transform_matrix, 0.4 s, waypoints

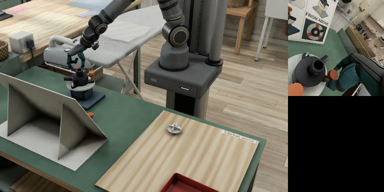R 383 -318 133, 0 1 -100, 53 -85 -1, 17, tips 13 19 105, 13 60 105, 6 37 62. Base. Camera 1377 569 811, -74 -41 -53, -49 87 1
matrix: 0.845 0.535 0.004 0.383 0.534 -0.845 0.015 -0.318 0.011 -0.010 -1.000 0.133; gripper: 0.017; thumb: 0.013 0.019 0.105; index: 0.013 0.060 0.105; middle: 0.006 0.037 0.062
base: 0.000 0.000 0.000

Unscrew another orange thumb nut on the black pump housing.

matrix: 0.960 -0.281 0.004 0.384 -0.281 -0.960 0.002 -0.320 0.003 -0.003 -1.000 0.134
